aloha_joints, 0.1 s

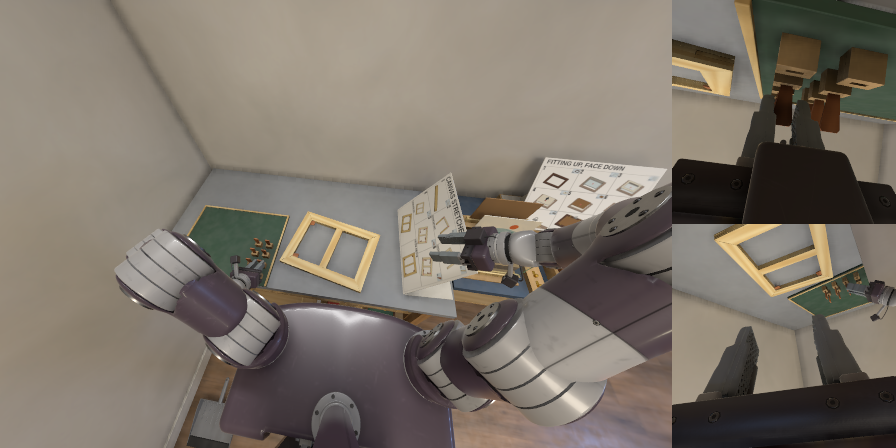R joints 40 0 21 128 -128 -59 37, 325 -216 366, 30 63 -72, -90 44 1, 52. L joints 64 37 78 77 -57 -59 167, 324 369 62, 79 0 -61, 0 100 -1, 19. Torso joints 881. Base. Camera 11 12 885, 55 8 -83, 15 -99 0
[1.123, 0.651, 1.368, 1.339, -0.999, -1.025, 2.919, 0.20, 0.706, -0.001, 0.366, 2.228, -2.235, -1.029, 0.643, 0.55, 0.881, 0.000, 0.000, 0.000]

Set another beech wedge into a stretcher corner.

[1.121, 0.585, 1.366, 1.401, -1.000, -1.022, 2.925, 0.00, 0.706, -0.001, 0.366, 2.228, -2.235, -1.029, 0.643, 0.55, 0.881, 0.000, 0.000, 0.000]
